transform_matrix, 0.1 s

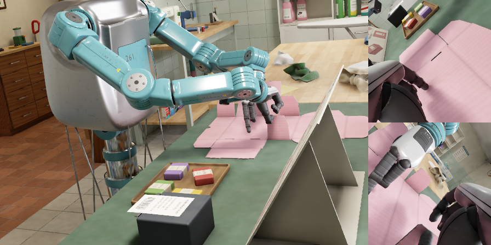R 609 -64 62, 21 29 -93, 17 93 33, 10, tips 18 31 103, 18 68 108, 6 43 74. L 506 21 15, 0 0 -100, -10 99 0, 63, tips 16 6 124, 15 -100 125, 6 -44 74. Base. Camera 932 -1423 501, -40 87 -29, 92 38 -13
right matrix: -0.963 0.167 0.213 0.609 0.226 0.930 0.291 -0.064 -0.149 0.329 -0.933 0.062; gripper: 0.010; thumb: 0.018 0.031 0.103; index: 0.018 0.068 0.108; middle: 0.006 0.043 0.074
left matrix: -0.995 -0.102 0.003 0.506 -0.102 0.995 0.000 0.021 -0.003 0.000 -1.000 0.015; gripper: 0.063; thumb: 0.016 0.006 0.124; index: 0.015 -0.100 0.125; middle: 0.006 -0.044 0.074
base: 0.000 0.000 0.000

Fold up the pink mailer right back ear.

right matrix: -0.964 0.172 0.202 0.610 0.216 0.949 0.227 -0.036 -0.152 0.263 -0.953 0.045; gripper: 0.013; thumb: 0.018 0.027 0.107; middle: 0.006 0.044 0.073
left matrix: -0.995 -0.099 -0.001 0.506 -0.098 0.995 -0.003 0.023 0.002 -0.002 -1.000 0.001; gripper: 0.048; thumb: 0.012 -0.005 0.126; index: 0.015 -0.098 0.126
